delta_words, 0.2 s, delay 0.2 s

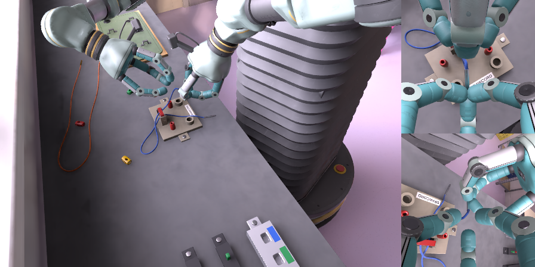R -118 406 532, 81 56 -16, 13 -44 -89, 20, tips 0 -18 147, 16 9 146, -16 9 146. L -64 443 526, -51 86 7, -32 -26 91, 0, tips 0 8 133, 7 -5 133, -6 -3 132. Base. Camera 527, -6 74 67, 100 8 0

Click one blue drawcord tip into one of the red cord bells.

R right 23 down 12 near 3 ccw 1 tipleft 2 open 1i500500500m500500500 L right 0t500496498i495504496m504502497 B500500500
